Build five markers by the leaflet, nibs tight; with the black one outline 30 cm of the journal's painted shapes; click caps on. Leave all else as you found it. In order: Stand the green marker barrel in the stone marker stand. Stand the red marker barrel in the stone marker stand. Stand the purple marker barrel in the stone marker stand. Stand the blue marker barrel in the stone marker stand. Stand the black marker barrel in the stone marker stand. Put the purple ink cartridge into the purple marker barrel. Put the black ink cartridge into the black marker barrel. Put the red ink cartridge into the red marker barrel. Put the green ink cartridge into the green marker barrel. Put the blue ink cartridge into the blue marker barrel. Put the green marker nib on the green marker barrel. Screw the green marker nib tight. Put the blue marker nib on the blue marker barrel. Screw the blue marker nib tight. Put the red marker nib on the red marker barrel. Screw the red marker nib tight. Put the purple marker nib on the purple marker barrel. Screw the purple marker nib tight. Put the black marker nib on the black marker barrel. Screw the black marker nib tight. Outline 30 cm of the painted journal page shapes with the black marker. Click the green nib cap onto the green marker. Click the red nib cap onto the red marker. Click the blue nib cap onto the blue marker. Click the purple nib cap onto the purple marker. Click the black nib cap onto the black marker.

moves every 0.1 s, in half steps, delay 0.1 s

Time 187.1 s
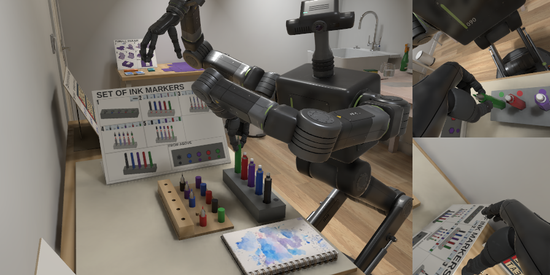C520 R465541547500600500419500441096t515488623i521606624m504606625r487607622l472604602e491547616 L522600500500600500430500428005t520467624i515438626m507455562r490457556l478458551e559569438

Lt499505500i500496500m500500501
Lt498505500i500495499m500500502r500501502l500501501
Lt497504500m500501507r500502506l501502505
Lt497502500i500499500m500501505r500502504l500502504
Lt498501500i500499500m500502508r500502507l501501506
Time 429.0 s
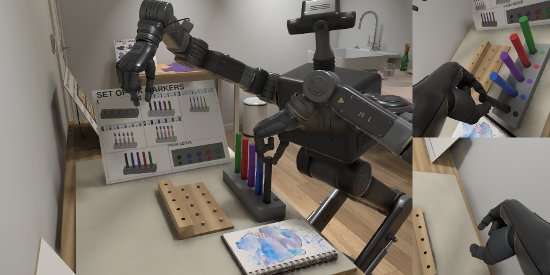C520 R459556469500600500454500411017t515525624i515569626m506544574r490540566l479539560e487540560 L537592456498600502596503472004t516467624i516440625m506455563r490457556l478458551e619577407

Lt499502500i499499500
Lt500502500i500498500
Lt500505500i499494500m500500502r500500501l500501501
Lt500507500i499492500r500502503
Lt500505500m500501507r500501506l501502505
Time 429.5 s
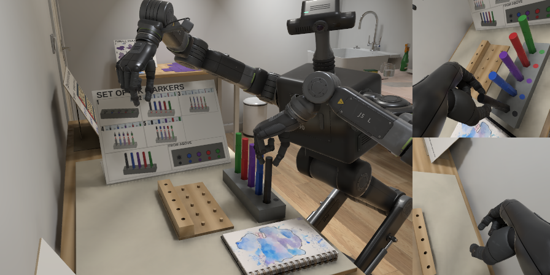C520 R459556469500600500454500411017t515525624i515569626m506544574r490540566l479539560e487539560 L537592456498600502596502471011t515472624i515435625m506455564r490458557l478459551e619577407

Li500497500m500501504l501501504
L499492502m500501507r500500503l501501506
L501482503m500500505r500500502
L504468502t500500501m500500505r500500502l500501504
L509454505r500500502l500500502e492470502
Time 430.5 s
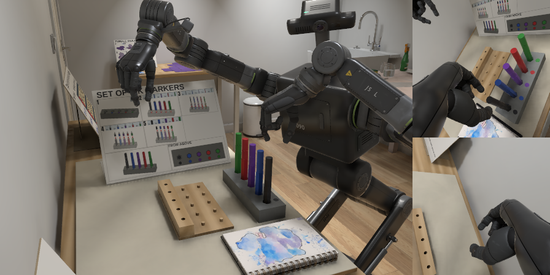C520 R459556469500600500454500411017t515525624i515569626m506544574r490540566l479539560e487539560 L542576457499600501596501472017t515475625i515430625m506457574r490460566l479461559e618569407

L511466506
L505478503
L501490503
hold
hold
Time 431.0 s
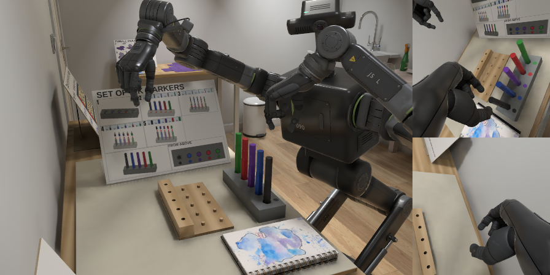C520 R459556469500600500454500411017t515525624i515569626m506544574r490540566l479539560e487539560 L544570458500600501596500471017t515475625i515430625m506457574r490460566l479461559e616565407

hold
hold
hold
hold
hold
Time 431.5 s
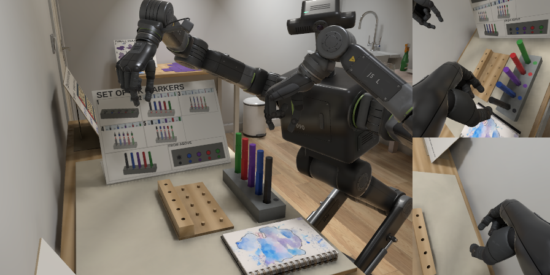C520 R459556469500600500454500411017t515525624i515569626m506544574r490540566l479539560e487539560 L544571458500600501596500472017t515475625i515430625m506457574r490460566l479461559e616565407

hold
hold
hold
hold
hold
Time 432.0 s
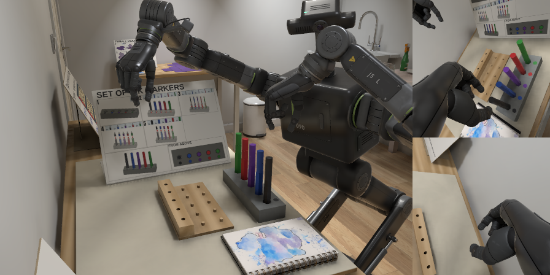C520 R459556469500600500454500411017t515525624i515569626m506544574r490540566l479539560e487539560 L544571458500600501596500472017t515475625i515430625m506457574r490460566l479461559e616565407

done
